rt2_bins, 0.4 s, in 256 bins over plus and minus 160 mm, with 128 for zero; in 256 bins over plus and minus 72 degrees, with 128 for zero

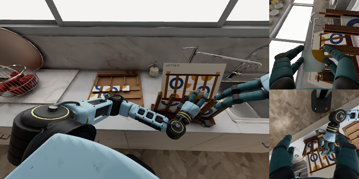R 380 -160 1306, 0 0 -100, 0 100 0, 112, tips 19 -66 131, 19 66 131, -19 66 131, -19 -66 131. L 524 -95 1157, 96 -26 7, 5 -9 -99, 51, tips 18 33 131, 19 -33 131, -19 -35 131, -19 35 131. Base. Head 32 49. Camera 120 40 1531, 56 35 -75, 52 -85 0

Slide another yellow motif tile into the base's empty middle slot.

0 128 128 128 128 128 128 0 128 128 128 128 128 128 128 128 128 128 128 128 128 126 120 134 130 128 140 128 128 128 128 128 128 128 129 128 128 127 128 128 128 128 128 128
